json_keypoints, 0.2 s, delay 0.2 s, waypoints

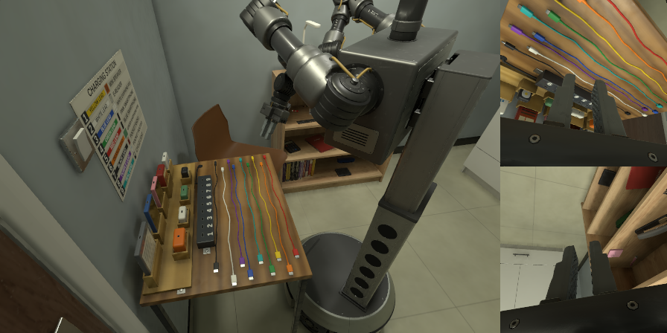R 337 -376 173, -8 -50 -86, 99 -16 0, 15. L 412 116 174, 8 50 -87, -99 15 0, 20. Base. Camera -155 779 728, 55 -55 -63, -73 -68 -4
{"right": {"points": [347.1, -316.3, 277.1, 320.1, -373.2, 173.4, 354.5, -378.6, 173.3]}, "left": {"points": [402.7, 56.8, 278.0, 392.2, 119.3, 174.1, 431.7, 113.2, 174.2]}, "base": [0.0, 0.0, 0.000]}

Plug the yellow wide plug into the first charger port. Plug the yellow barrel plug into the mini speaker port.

{"right": {"points": [347.4, -315.2, 277.7, 320.4, -371.2, 173.6, 354.9, -376.8, 173.5]}, "left": {"points": [402.0, 58.4, 278.4, 391.4, 120.8, 174.5, 431.0, 115.0, 174.7]}, "base": [-0.3, 0.0, 0.101]}
